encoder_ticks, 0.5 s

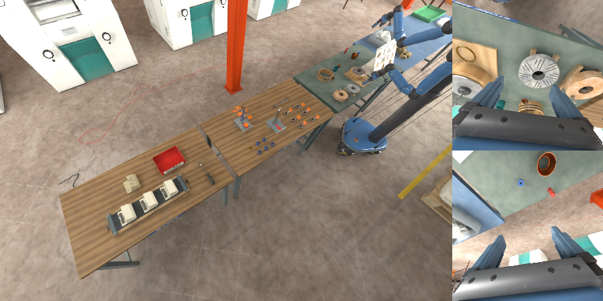R joints 46 36 95 0 -105 0, 503 -655 345, 31 -32 -89, 72 69 1, 94. L joints -25 -8 120 0 -91 0, 423 55 148, 33 -15 -93, 42 91 1, 94. Torso joints 829. Base. Camera 1033 2100 1446, 21 -45 -87, -90 -44 1
2572,2463,3130,2051,855,2051,94,1764,1959,3416,2046,1015,2046,94,829,0,0,2048

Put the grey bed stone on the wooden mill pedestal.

2573,2464,3126,2052,858,2050,94,1762,1960,3414,2045,1015,2048,94,829,0,1,2048
